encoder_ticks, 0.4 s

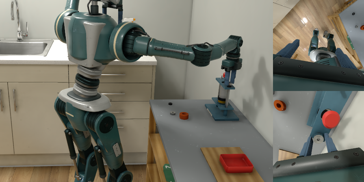R joints 79 61 -74 67 -98 93 101, 517 -482 1024, 0 0 -100, 100 -9 0, 36. L joints 131 41 -82 122 -45 100 -92, 259 126 1270, 0 0 -100, 0 -100 0, 110. Torso joints 471. Base. Camera -1093 -1340 1626, 68 64 -36, 69 -72 4
2943,2738,1203,2811,937,3109,3195,36,3539,2517,1111,3440,1541,3191,1000,110,471,0,0,2048

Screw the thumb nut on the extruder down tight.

2965,2739,1165,2810,953,3098,2566,36,3539,2517,1111,3441,1540,3190,1000,110,471,0,0,2048
